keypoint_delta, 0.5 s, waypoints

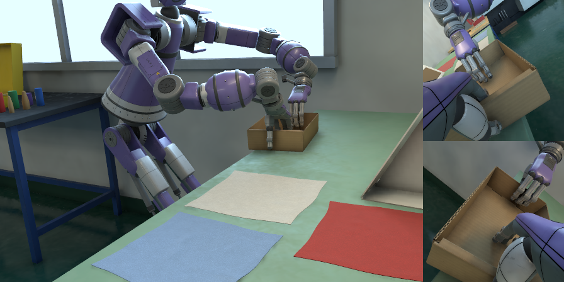R 175 408 1416, -2 100 -7, 45 7 89, 96, tips 15 -9 124, 21 100 126, 4 106 123, -13 98 122. L 269 400 1611, -6 99 -13, 38 15 91, 4, tips 16 -43 123, 21 -61 125, 4 -62 124, -13 -62 121. Base. Camera 1228, -2 27 96, 100 8 0

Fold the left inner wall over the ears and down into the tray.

R500510502496495498492502489t500501501i500503499m500494502r500500500 L495501486510499522514505529t502477489i500517493m500510494r500505498 B500500500
